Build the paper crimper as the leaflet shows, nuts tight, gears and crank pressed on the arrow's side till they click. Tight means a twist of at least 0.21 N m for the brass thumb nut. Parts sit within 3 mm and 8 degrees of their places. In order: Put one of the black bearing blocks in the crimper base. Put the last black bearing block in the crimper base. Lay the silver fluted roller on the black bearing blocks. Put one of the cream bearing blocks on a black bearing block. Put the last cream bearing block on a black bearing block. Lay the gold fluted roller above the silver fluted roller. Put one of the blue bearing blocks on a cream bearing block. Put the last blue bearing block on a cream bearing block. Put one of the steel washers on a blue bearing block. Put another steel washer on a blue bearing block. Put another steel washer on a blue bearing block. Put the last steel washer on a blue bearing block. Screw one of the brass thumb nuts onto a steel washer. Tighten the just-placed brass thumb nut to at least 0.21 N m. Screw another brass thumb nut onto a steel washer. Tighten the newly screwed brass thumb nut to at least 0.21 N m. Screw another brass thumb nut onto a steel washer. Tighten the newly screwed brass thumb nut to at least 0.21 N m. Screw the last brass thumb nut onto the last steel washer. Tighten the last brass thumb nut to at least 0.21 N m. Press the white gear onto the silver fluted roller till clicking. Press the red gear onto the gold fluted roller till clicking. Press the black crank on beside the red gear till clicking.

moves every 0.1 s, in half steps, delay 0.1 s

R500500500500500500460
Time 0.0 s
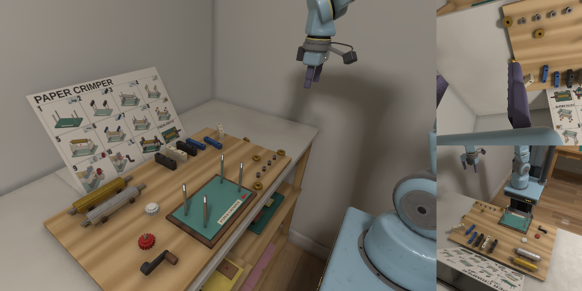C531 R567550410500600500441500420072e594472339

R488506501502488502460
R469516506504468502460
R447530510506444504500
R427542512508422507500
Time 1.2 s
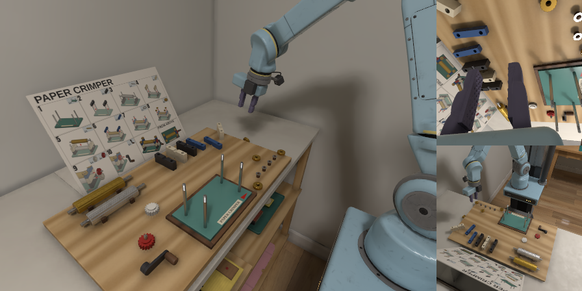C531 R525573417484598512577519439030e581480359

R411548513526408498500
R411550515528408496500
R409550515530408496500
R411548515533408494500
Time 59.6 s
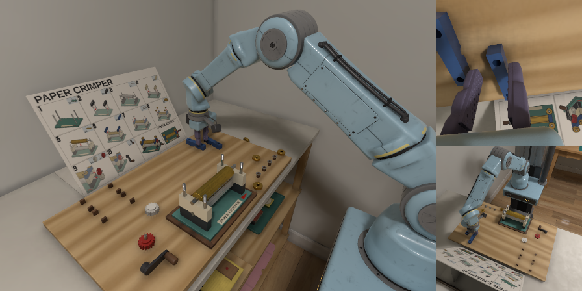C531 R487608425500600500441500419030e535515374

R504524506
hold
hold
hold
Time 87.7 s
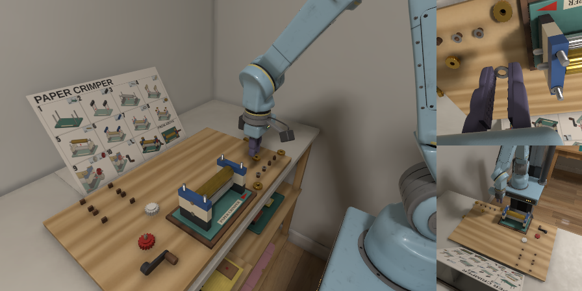C531 R525585375500600500441500419015e568477339

R458484447
R476512468
R489518487
hold
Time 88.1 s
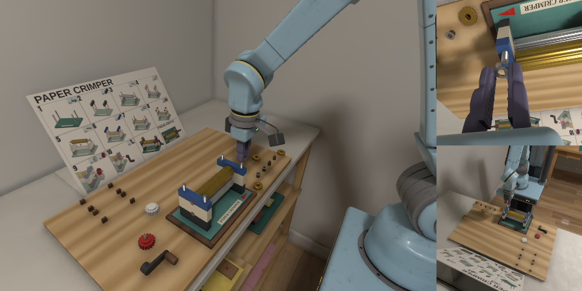C531 R517583365501600500441500419015e568476334

hold
hold
R500510500500500502500
R502518500
R500518500
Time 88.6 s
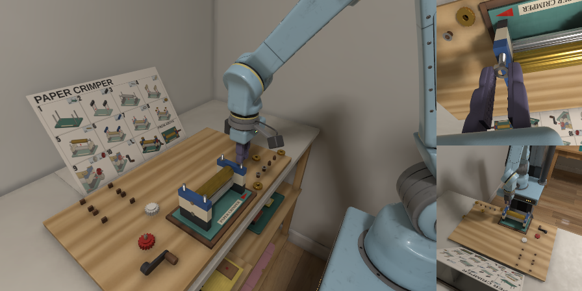C531 R517584365500600500441500419015e567477334

R500514500
R500518502
R500520500
R500514500
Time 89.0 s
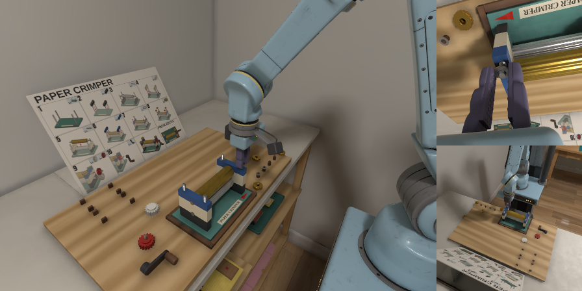C531 R517588366500600500441500419015e564478335

R500504500502498500500
hold
R500500500500500500500
R500500500500500500513
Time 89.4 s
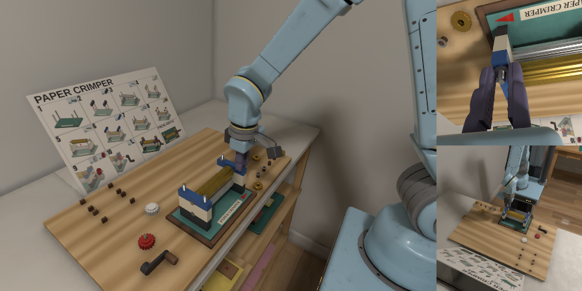C531 R517590365500600501442500419015e563478335

R500500500500500500500
hold
hold
hold
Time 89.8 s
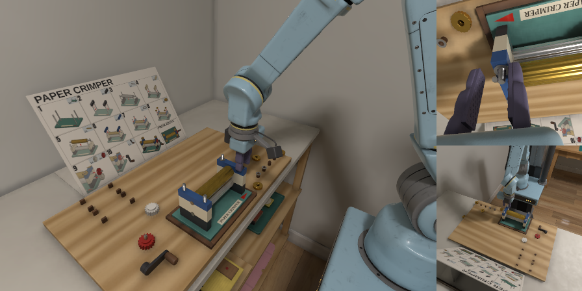C531 R517590365500600500441500419028e563478335

hold
hold
hold
R500488498500500500503
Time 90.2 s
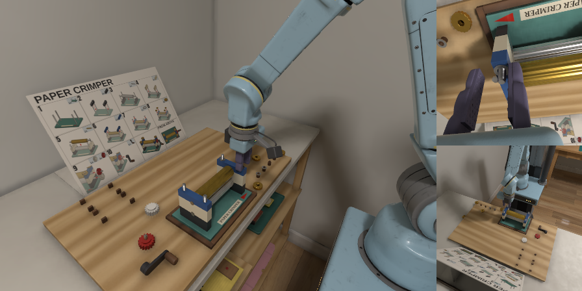C531 R517590365500600500441500419028e563478336

R498472498
R500448500
R506432506
R526452526
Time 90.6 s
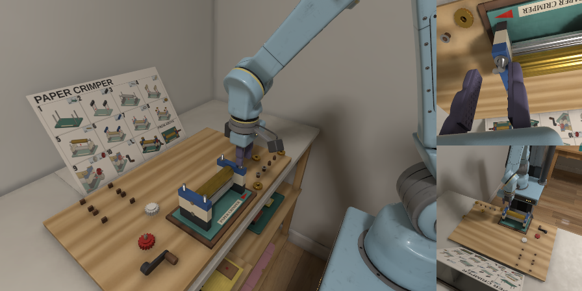C531 R517584365500600500441500419031e567477334

R545488546
R550532552
R546560550
R545574548
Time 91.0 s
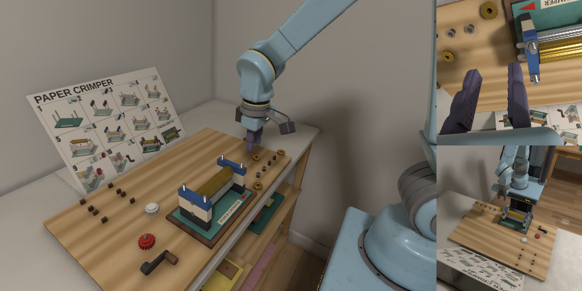C531 R525580373499600500441500419031e572475335

R547576548
R547572546
R541566543
R531552534
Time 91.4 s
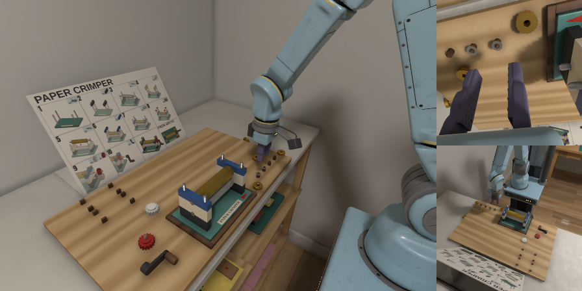C531 R535596383500600500442500419031e566480346

R522536524
R513516511
R504504502
hold
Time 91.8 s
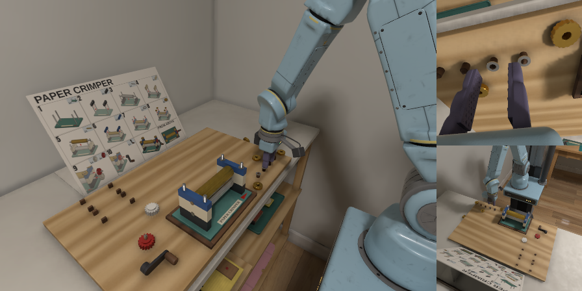C531 R540605389500600500442500419031e563483354

hold
R497508514
R494516524
R494526524
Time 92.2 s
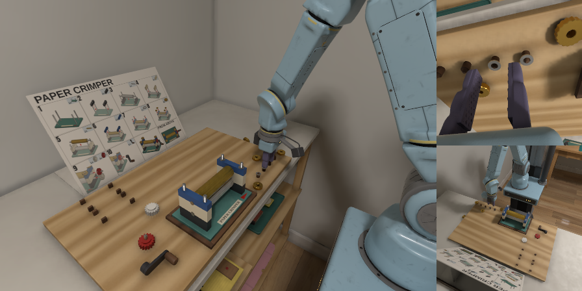C531 R540606391500600500441500419031e563484355

R497528514
R501524508500502500500
R502514506
R502506502
